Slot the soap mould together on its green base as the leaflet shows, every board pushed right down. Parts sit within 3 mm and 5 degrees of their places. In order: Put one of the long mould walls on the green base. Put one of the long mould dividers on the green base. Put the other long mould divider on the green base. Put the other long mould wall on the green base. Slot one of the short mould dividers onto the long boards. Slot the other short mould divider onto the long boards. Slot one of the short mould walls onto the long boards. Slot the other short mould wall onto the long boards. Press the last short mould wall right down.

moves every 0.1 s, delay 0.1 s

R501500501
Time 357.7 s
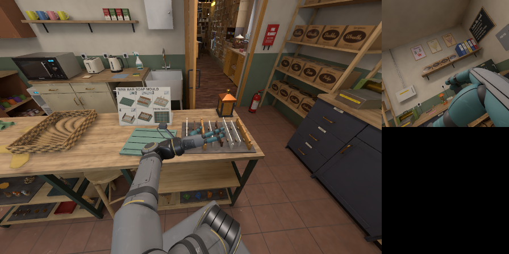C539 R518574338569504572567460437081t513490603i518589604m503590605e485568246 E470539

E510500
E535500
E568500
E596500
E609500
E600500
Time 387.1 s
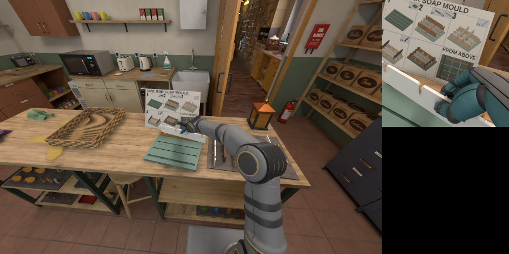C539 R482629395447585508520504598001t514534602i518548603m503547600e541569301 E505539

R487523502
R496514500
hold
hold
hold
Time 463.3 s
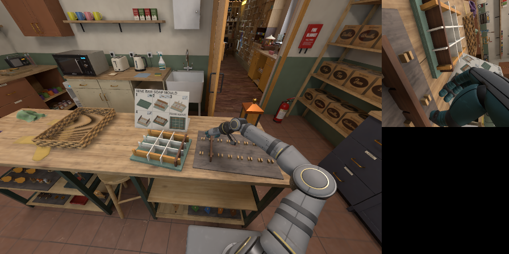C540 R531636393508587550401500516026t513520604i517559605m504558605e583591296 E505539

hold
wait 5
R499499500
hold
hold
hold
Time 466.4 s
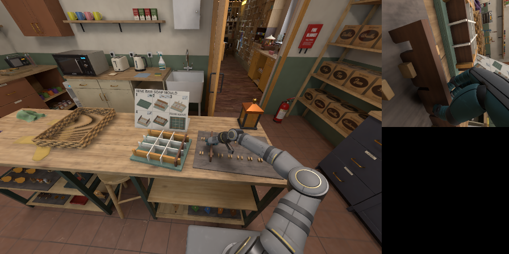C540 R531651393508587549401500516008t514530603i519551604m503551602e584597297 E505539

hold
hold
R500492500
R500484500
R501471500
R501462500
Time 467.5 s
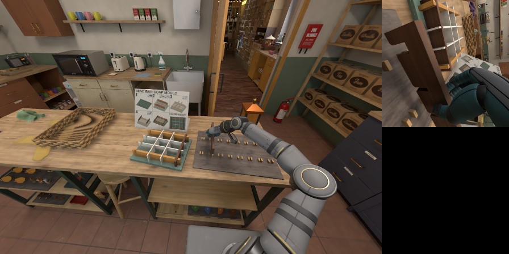C540 R531631393508587549401500516008t514530603i519550604m504551602e582589295 E505539

hold
hold
hold
R492500500500501500500
R481500500
R463499500499502499500
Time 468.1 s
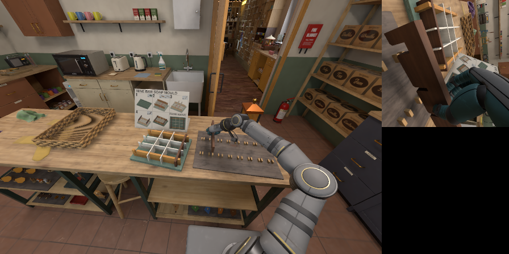C540 R529629393508587549401500517008t514530603i519550604m504551602e581588296 E505539

R450499500499503499500
R440499500499503499500
R436499500499503499500
R434498500499503499500e458488518
R433498500499504499500e454491518
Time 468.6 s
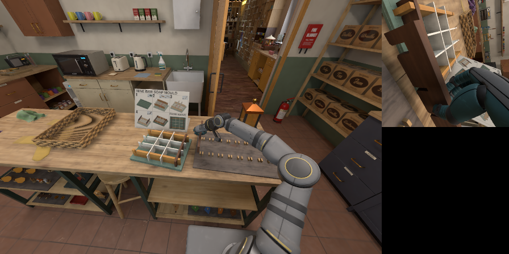C540 R506629394512587547402502521008t514530603i519550604m504551602e566581303 E505539

R433498501499504499500e452495517
R433498501500504499500e449497516
R436498500500503499500
R441499500500503499500
R453499500
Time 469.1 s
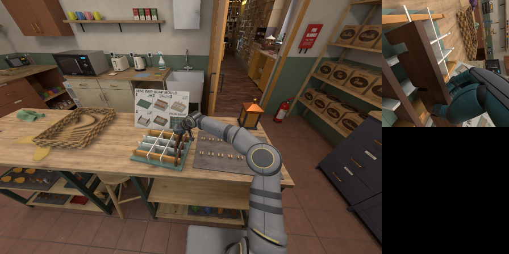C540 R477629394516588545404504526008t514530603i519550604m504551602e545580310 E505539

R467499500500502499500
R483499500
hold
hold
R501499500
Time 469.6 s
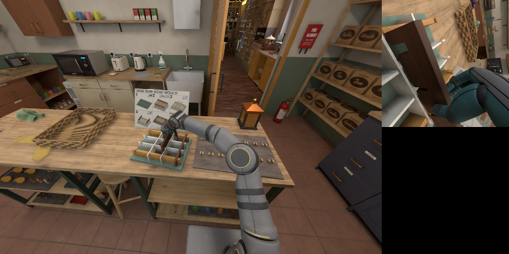C540 R466629394518588544404505528008t514530603i519550604m504551602e537582312 E505539

hold
hold
hold
R502499500
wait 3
B500501500
B500508500
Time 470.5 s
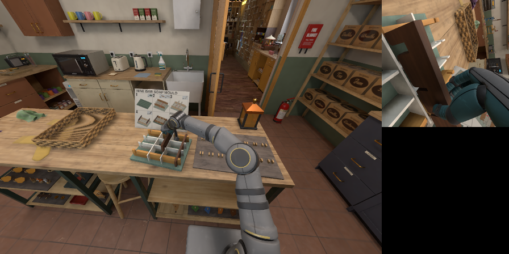C540 R466629394518588544404505528008t514530603i519550604m504551602e537582311 E505539

B500521500
B500537500
B500549499
R498500500 B500557499
B500560500
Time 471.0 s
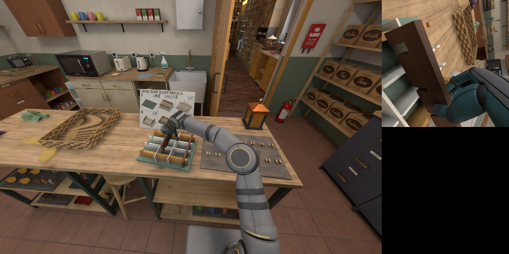C540 R462631393517588545404505527008t514530603i519550604m504551602e531584311 E505539

B499558500
B499551499
B500540499
B500526500
hold
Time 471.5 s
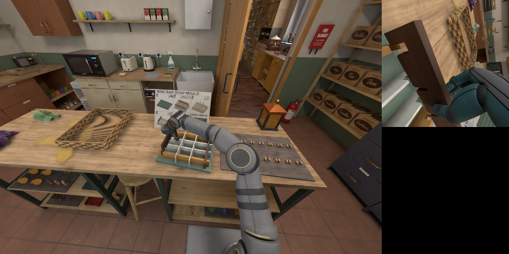C539 R464626394517588545404506526008t514530603i519550604m504551602e537579312 E505539

hold
hold
hold
hold
hold
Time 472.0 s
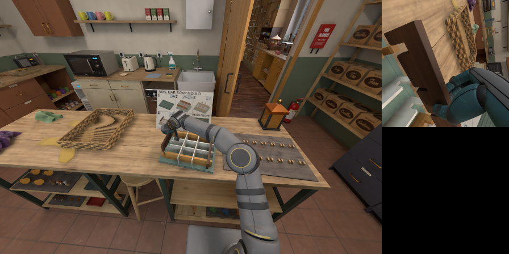C539 R468627395517588545404505526008t514530603i519550604m504551602e540580313 E505539

hold
R501504500
R500507500499500499500
R500507500
hold
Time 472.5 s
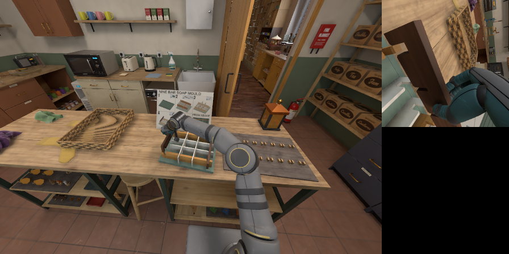C539 R468629395518588544404506526008t514530603i519550604m504551602e540581313 E505539

hold
hold
R501505500
R502511500500500501500
R502514500
R502512501
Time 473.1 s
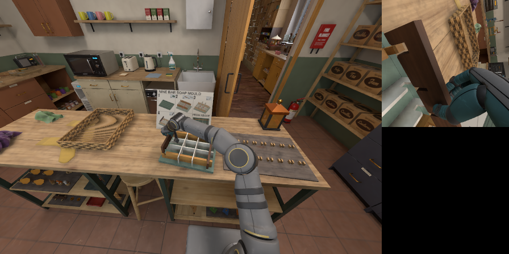C539 R468632395518588544404506526008t514530603i519550604m504551602e541581314 E505539

R501511500
R501511500
R501510499
R501510500
R501510500
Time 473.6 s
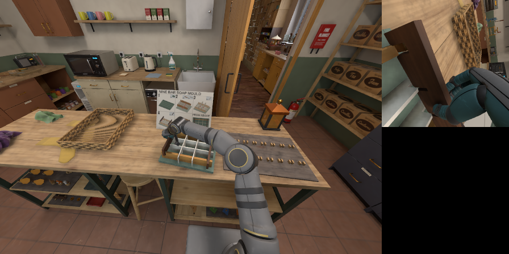C539 R468637395517588544404506526008t514530603i519550604m504551602e541583315 E505539

R501510500
R501510500
R501510499
R501511500
R501512500
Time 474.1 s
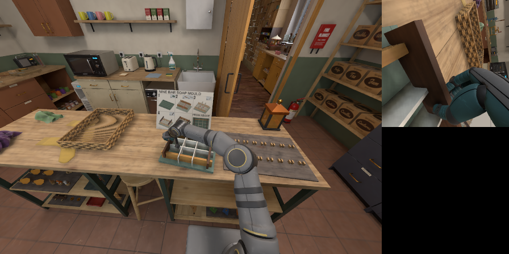C539 R468642395517588544404506526008t513530603i519550604m504551602e540584315 E505539

R501513499
R501513499
R501511499
hold
R501505500
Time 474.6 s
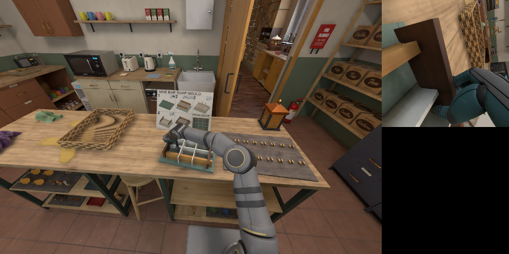C539 R468645395517588544404505526007t511530603i519550604m504550602e540585316 E505539

R501504500
hold
Rt502507498i500496499m500497499
R501503500t501503500i500499500m500499500
Rt500499500i500501500m500501500
R501501500t500499500i500501500
Rt500498500i500502500m500502500
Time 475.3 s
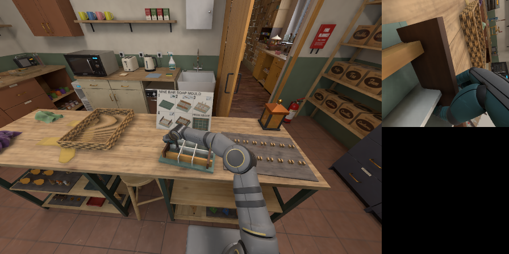C539 R468646395517588544404506526010t511528604i519551604m504551602e540585316 E505539

R501498500t500498500i500503500m500503500
R501496500
R501489500t501496500m500502501
R501480500t501495500i499502501m500502502
R501467500i499502501m500502502
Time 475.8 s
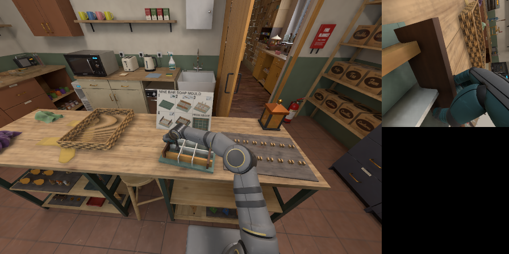C539 R468643395517588544404506526017t511525604i519554604m504555603e540584315 E505539

R501458500t501497501i499503501m499502502
R501459500
R501468499m500501501
R501482500t501499500
R501492500
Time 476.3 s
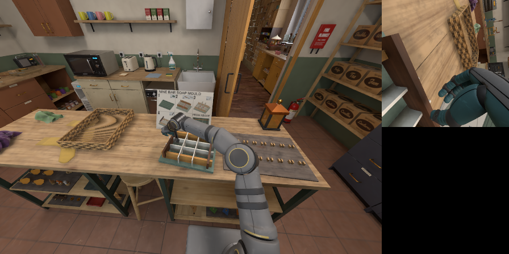C539 R468628395517588544404506526023t512521605i518557605m504557605e540580313 E505539

Rm500501500
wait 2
Rt500504501i500497501m499497501
Ri500497500
Rt500505500i500497500
Rt500507499i500497500m500496499
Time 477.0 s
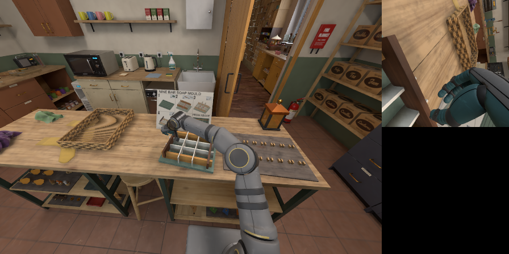C539 R468628395517588544404506526019t513524605i518555605m503555606e540580313 E505539

Rt501508499i500497500m500495499
R501499500
Rt501506499i500497500m500496499
Rt501506499i500497500m501495499
Ri500497499
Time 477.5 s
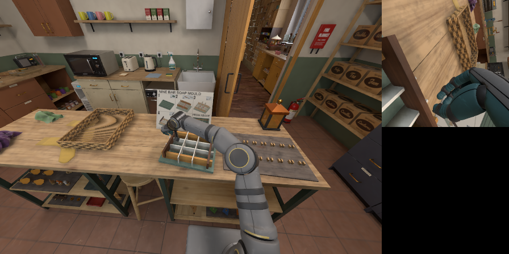C539 R468628395517588544404506526005t514533604i518551605m503550605e540580313 E505539

Ri500496499m500496499
Rt500501500i500496499m500495498
hold
Ri499496499
R501499498i499496499
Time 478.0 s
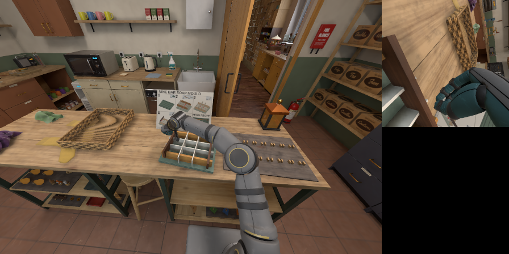C539 R468628395517588544404506526000t514536604i518546604m504543603e540580313 E505539

R499499491i499496499e505496498
R497499481i500496499
R495499465
R492499453
R493503449
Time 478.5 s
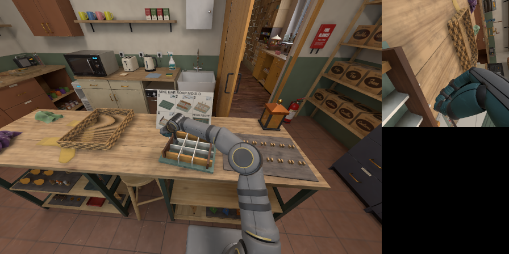C539 R467628387517588544404506526000t514535604i518544604m504542602e543573308 E505539

R494508455
R497512471
R499513487
R500511496
R500509499
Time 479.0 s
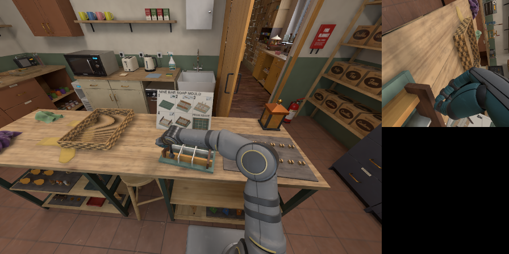C539 R465632373517588544404506526000t514535604i518544604m504542602e543566302 E505539

R500507499
R501507499
R501507500
R501506500
R501506499
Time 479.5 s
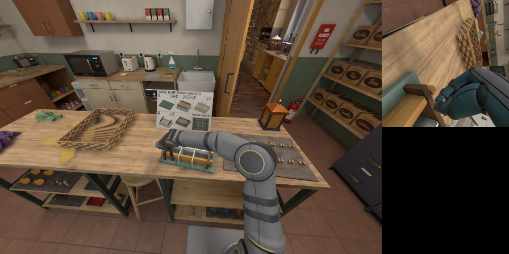C539 R465636372517588544404506526000t514535604i518544604m504542602e542567303 E505539

R501506499
R501506499
R500506499
hold
hold
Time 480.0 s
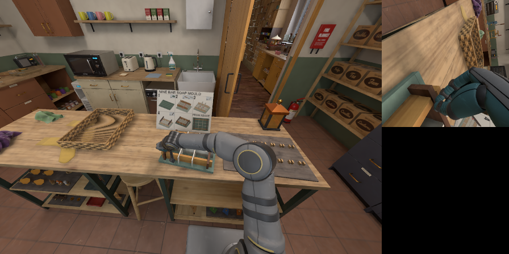C539 R464639372517588544404506526000t514535604i518544604m504542602e541567303 E505539

R501500500
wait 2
R501493500
R501486500
R501476501e507498497
R501471500e507498497
